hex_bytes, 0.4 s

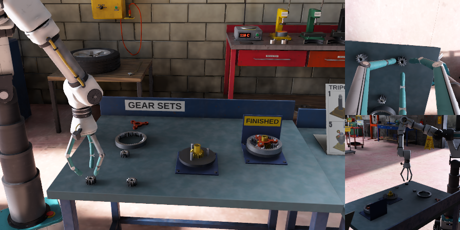R -288 609 967, 0 100 -1, -86 0 51, 45, tips 0 -29 199, 25 14 199, -26 15 199. Base. Camera 660, 0 39 92, 100 1 0

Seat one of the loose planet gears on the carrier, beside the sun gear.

7EF80480D800800800BD0800800800800800800800800800800800800
